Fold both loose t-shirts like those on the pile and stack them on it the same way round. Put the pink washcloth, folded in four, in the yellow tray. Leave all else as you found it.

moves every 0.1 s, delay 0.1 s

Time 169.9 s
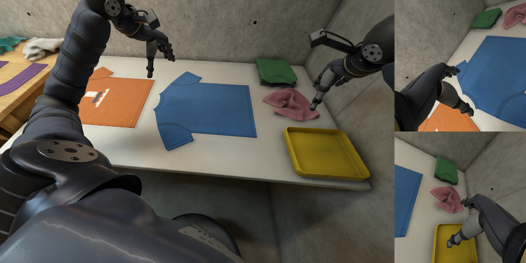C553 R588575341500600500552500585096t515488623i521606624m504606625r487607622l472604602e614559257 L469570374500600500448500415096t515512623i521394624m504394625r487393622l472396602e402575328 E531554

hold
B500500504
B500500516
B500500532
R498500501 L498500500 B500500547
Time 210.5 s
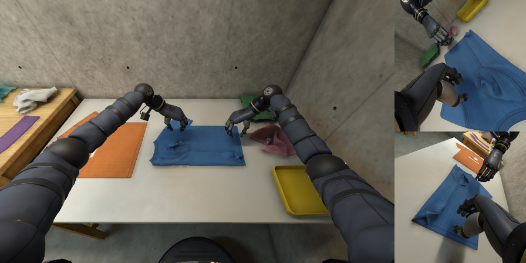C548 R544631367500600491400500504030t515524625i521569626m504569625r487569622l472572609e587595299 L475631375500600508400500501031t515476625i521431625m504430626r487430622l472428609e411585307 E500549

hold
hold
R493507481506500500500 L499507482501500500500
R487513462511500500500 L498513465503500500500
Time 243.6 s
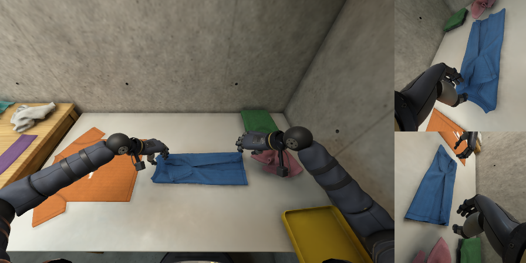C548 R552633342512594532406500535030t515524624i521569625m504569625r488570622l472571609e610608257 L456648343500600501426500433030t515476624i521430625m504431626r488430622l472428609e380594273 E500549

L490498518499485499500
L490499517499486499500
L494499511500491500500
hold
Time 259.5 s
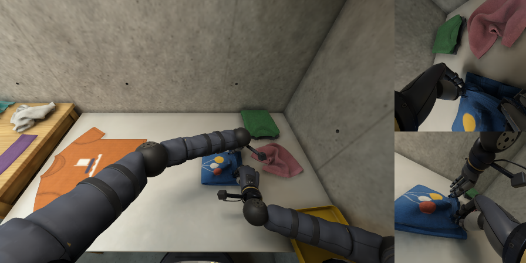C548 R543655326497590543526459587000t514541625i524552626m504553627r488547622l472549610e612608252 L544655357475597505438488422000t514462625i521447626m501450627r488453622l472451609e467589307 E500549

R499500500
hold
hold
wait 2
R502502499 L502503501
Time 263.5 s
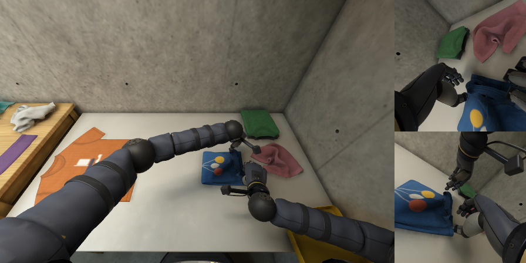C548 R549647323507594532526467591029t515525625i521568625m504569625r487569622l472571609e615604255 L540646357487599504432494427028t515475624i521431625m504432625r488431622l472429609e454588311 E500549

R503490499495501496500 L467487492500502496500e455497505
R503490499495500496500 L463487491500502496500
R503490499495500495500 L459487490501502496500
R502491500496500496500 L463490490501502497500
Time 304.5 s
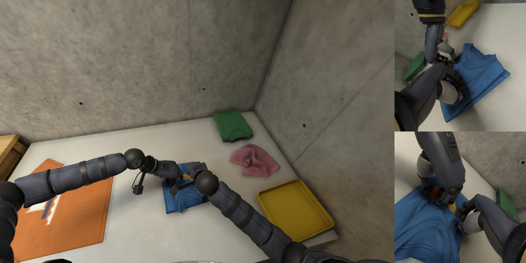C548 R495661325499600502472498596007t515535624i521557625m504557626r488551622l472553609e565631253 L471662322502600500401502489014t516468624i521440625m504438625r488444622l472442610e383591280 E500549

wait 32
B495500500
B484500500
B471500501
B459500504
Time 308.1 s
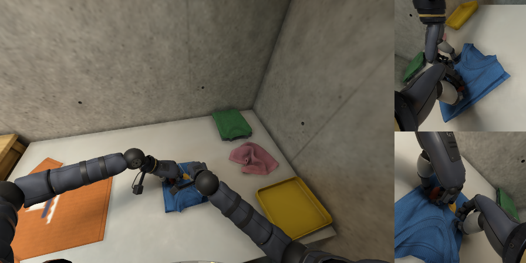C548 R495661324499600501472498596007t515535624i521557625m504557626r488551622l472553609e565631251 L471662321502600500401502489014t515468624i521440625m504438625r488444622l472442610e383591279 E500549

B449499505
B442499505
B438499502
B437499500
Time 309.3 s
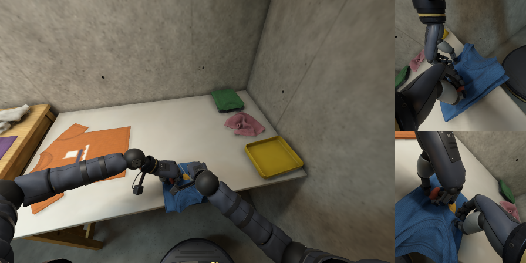C548 R495661325499600502472498596007t515535624i521557625m504557626r488551622l472553609e565631253 L471662322502600501401502489014t515468624i521440625m504438625r488444622l472442610e383590282 E500549

Ri500499500
hold
Ri500499500
Rm500499500
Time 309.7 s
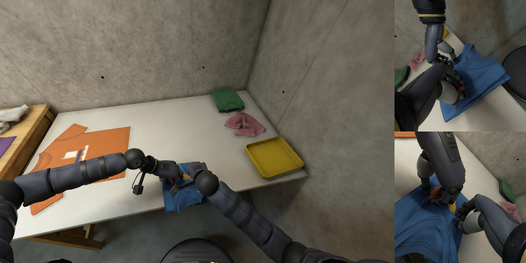C548 R495661325499600502472498596006t515536624i521557625m504557626r488551622l472553609e565631253 L471662322502600500401502489014t515468624i521441625m504438625r488444622l472442610e383590282 E500549

Ri500498500
Rr500499500
Rt500501500l500499500
hold
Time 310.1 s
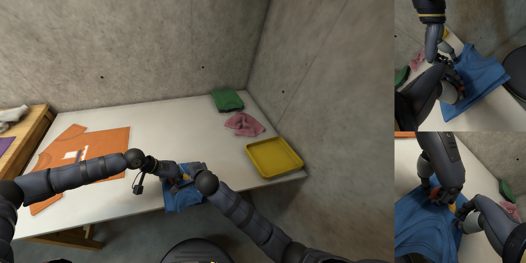C548 R495661325499600502472498596006t515536625i521556626m504556626r488550622l472553609e565631253 L471662322502600500401502489014t515468624i521441625m504438625r488444622l472442610e383590281 E500549

Rt500502500 L500500500
Rm500499500
R501500495t500498500i500502500m500503500r499504501l499504501 L501500496t500503501i500497501m500497501r500497500l500497500
R502500489t500489500i500512500m499512500r499515501l498514502 L502500491t500509501i500490501m500491501r499488500l500491501
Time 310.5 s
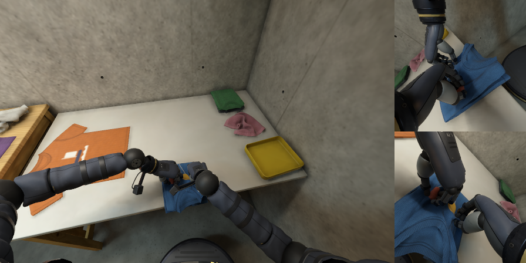C548 R495661324499600502472498596006t515536625i521556626m504557626r487551622l472553609e565631252 L471662321502600500401502489015t515468624i521440625m504438625r488443622l472441610e383590281 E500549

R503500488t500482500i500519500m500519500r500526501l499522501 L502500489t500514500i500484500m500486500r500483500l499483500
R502500491t500483500i500518500m500516500r500521500l501518500 L502500491t500513500i500485500m500487500r500487500l500484500
R501500495t500487499i500514499m500510499r501511499 Lt500511500i500488500m500490500r500489500l500488499
Rt500491499r501504499l502508498 L500501499t500508500i500492500m500493500l501494499
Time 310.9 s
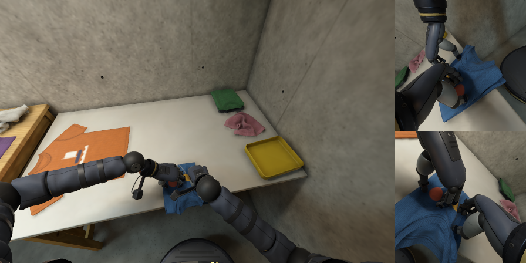C548 R495661320499600502472498596042t515519625i521576626m504575625r487575622l472574610e567632249 L472661318502600500401502489043t515482624i521424625m504424625r487427622l472423610e382590280 E500549

R502501500i500503499m500503500l501505499 Lt500506500
R502500501i500499500 L499500499m499497500
R502494501i500497501r500501500 L498494499t500501500i500497500m499497500
R502486500t500505500i500499500m499500500r500497500l500496500e504498509 L497487499t501491500i500503500m500501500r500503500l500503500
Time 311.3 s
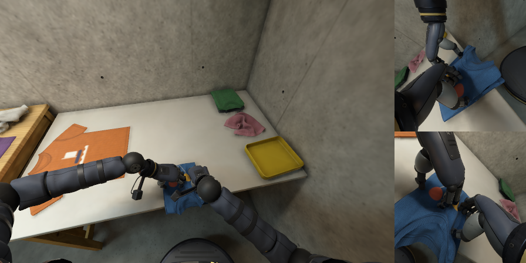C548 R496660320499600502472498596049t515513624i521578625m504577625r488577622l473579609e567632249 L471661317502600500401502489052t515486624i521419625m504420625r487423622l472421609e381590279 E500549

R501481500t501514499i500496500m500497500e504497512 L496482500t501480497i500510499m500505499
R502479501t501521497i500493499m500495499r500497500e501498510 L495479499t502469493i499517498m501509499
R501483500t500498500i500500501m500501500r500503500l500503500e499499506 L495482499t499506500i500500501m500502500r500498500l500498500
R501489500t499491501i500502500m500502500 L495488499500499500500t499516503i500494501m500499501l500497500
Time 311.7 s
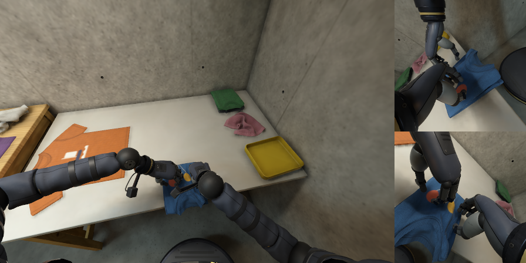C548 R497652320499600502472498596030t516528622i521573625m504574625r488574622l473576609e568631253 L469653317502600500401502489020t516464621i521431625m504426624r487425622l472423609e378586278 E500549

R502492501501500500500 L495492500500498499500
R502493503502501501500 L495493501500497498500
R502494503502501501500i500501500 L495494502500496498500
R501495503502501501500 L495494501500495497500
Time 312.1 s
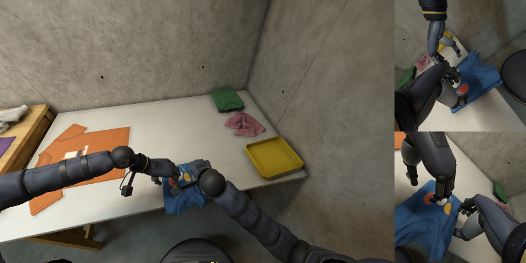C548 R498649321498600504473495596045t515517624i521576625m504576625r488578622l473579609e568631254 L467650317504600501401504485045t515483625i521423626m504423625r487423622l472421609e376583276 E500549

R501495504503501501500 L495494501501494497500
R501495504504501501500 L494494502501493496500
R502496504505501501500 L494495503501492496500
R501496505505501501500 L494496503501491495500
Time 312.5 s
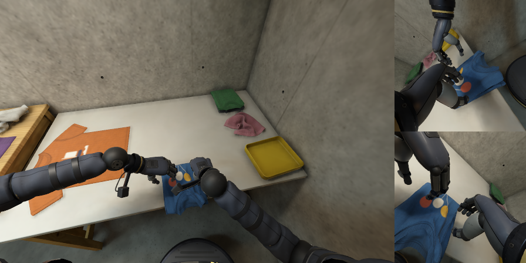C548 R498647323497599510474490596045t515517624i521577625m504576625r488578622l473579609e569631253 L465647318509600502404510475045t515483625i521423626m504423625r487423622l472421609e373582272 E500549

R501496505505501501500 L494496503502490495500
R501497506505502501500 L494497504502489495500
R501498506506502501500 L494497504503489494500
R501498507507502502500 L494498504503488494500
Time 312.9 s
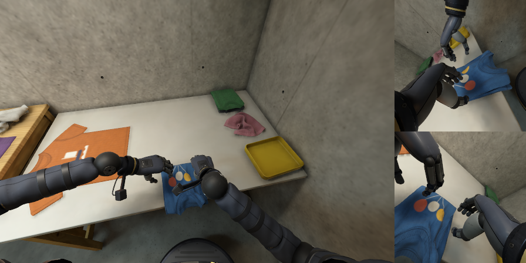C548 R498645326496598518477482595045t515517624i521577625m504576625r488578622l473579609e570631252 L463646320517598508410518460045t515483625i521423626m504423625r487423622l472421609e369580266 E500549

R502498508507502502500 L494498505503487494500
R501499508507502502500 L494499505504486493500
R501500508508502502500 L494499505505485493500
R501500508508502501500 L494500504505485494500
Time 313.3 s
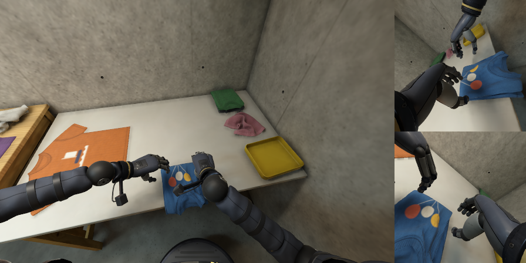C548 R499645330493596529480470593045t515517624i521577625m504576625r488578622l473579609e571631250 L460645323524596517423530444045t515483625i521423626m504423625r487423622l472421609e367582258 E500549

R500500506506502501500 L496500503504490496500
L499500501502496498500
R500500500 L500500501
hold
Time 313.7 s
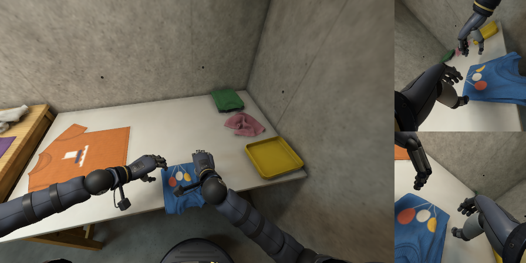C548 R499645332493594534482465592045t515517624i521577625m504576625r488578622l473579609e571631249 L459645324526594523429535438045t515483625i521423626m504423625r487423622l472421609e368585253 E500549

hold
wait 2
R500499499
hold
hold
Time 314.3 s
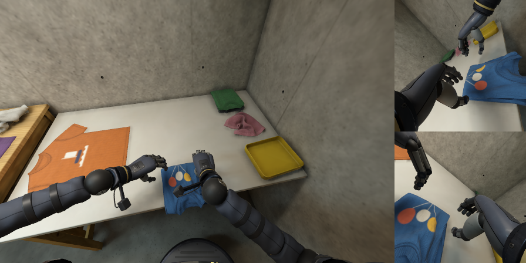C548 R499645331493594534482465592045t515517624i521577625m504576625r488578622l473579609e571631248 L459645324526594523429534438045t515483625i521423626m504423625r487423622l472421609e368585253 E500549

hold
B495500500
B484500500
B470500500
B458500501
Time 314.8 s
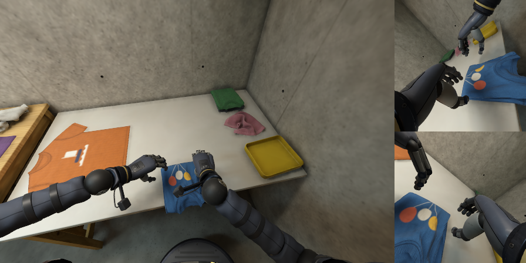C548 R499645331493594533482466592045t515517624i521577625m504576625r488578622l473579609e571631245 L459645323526594522429534438045t515483625i521423626m504423625r487423622l472421609e368585250 E500549

B449500501
B442500501
R500500500 B438500501
B437500501
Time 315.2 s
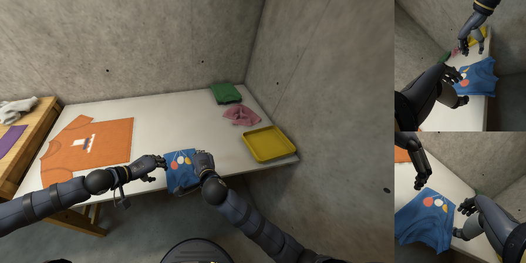C548 R499645331493594534482466592045t515517624i521577625m504576625r488578622l473579609e571631245 L459645324526594523429534438045t515483625i521423626m504423625r487423622l472421609e368585250 E500549

B439500501
B444500501
B453500500
B463500500
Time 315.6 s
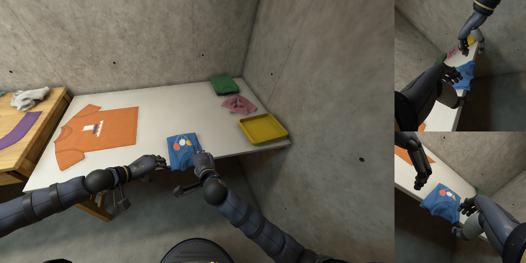C548 R499644332493594534482465592045t515517624i521577625m504576625r488578622l473579609e571631247 L459645324526594523429535438045t515483625i521423626m504423625r487423622l472421609e368585252 E500549

B475500500
B488500500
hold
hold
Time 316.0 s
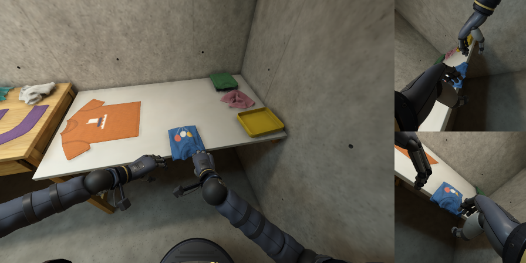C548 R499644332493594534482465592045t515517624i521577625m504576625r488578622l473579609e571631250 L459645324526594523429535438045t515483625i521423626m504423625r487423622l472421609e368585255 E500549

hold
hold
hold
hold
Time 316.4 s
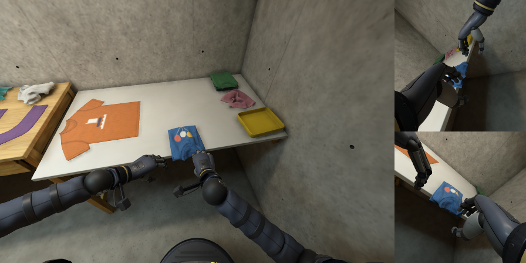C548 R499645331493594534482465592045t515517624i521577625m504576625r488578622l473579609e571631249 L459645324526594523429534438045t515483625i521423626m504423625r487423622l472421609e368585254 E500549

hold
Re499504501 Le499502500
R500499500e499507503 L500499500e498503500
Re498509504 Le498504501
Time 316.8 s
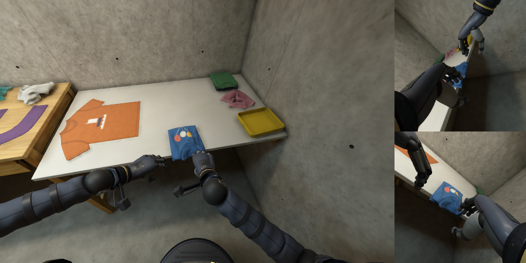C548 R499644331493594534482466592045t515517624i521577625m504576625r488578622l473579609e571632249 L459644324526594523429534438045t515483625i521423626m504423625r487423622l472421609e367585253 E500549

Re498510504 Le498504501
Re497512504 Le497506501
Re497514505 Le497506500
Re496515507 Le497507501
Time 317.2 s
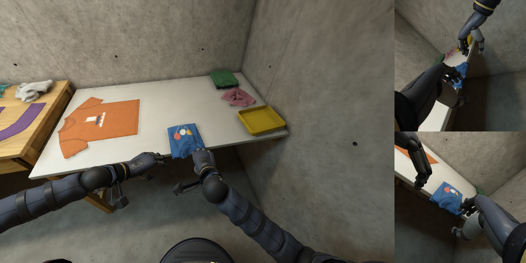C548 R499639331493594534482465592045t515517624i521577625m504576625r488578622l473579609e570632251 L459639324526594523429534438045t515483625i521423626m504423625r487423622l472421609e366582254 E500549

Re496517508 Le497508501
Re495518509 Le496509501
R500499500e493519509 Le496510501
Re492520510 L500499500e497510501
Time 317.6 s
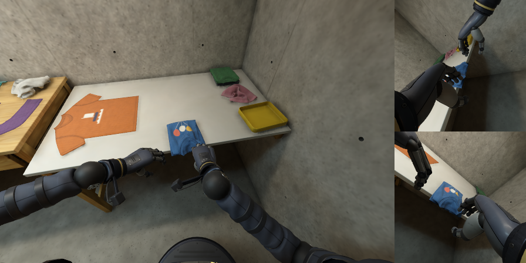C548 R499631331493594534482465592045t515517624i521577625m504576625r488578622l473579609e567632254 L459631324526594523429534438045t515483625i521423626m504423625r487423622l472421609e365579254 E500549

Re492520511 Le497510501
Re492519512 Le497511501
Re491519512 Le497511501
Re490519512 Le497511501
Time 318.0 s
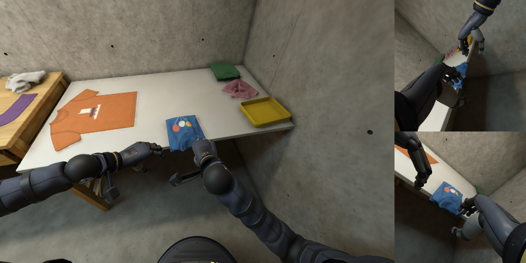C548 R499622331493594534482465592045t515517624i521577625m504576625r488578622l473579609e564631259 L459622324526594523429534438045t515483625i521423626m504423625r487423622l472421609e364574255 E500549

Re490518513 Le498512501
Re489517513 Le498512501
Re489517513 Le498512501
Re489516514 Le498513501
